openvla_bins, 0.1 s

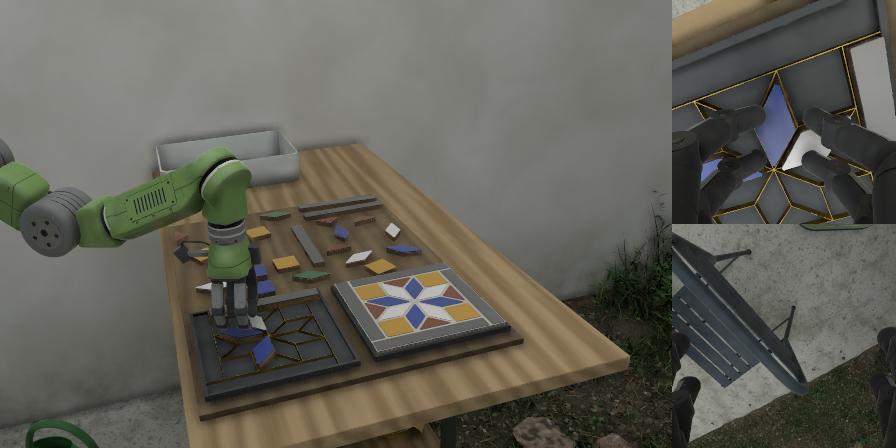R -461 292 609, 5 91 41, 35 -40 85, 126, tips 18 -74 147, 18 74 147, -18 74 147, -18 -74 147. L -166 158 1065, 5 91 41, 7 -41 91, 25, tips 18 20 146, 18 -21 146, -18 -21 146, -18 22 147. Base. Camera 630, -5 -91 -41

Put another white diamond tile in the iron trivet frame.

128 128 128 128 128 128 255 128 128 128 128 128 128 128 128 128 128 128 128 122 120 141 128 123 126 50 128 128 128 128 128 128 128 128 128 128 128 128 128 128 128
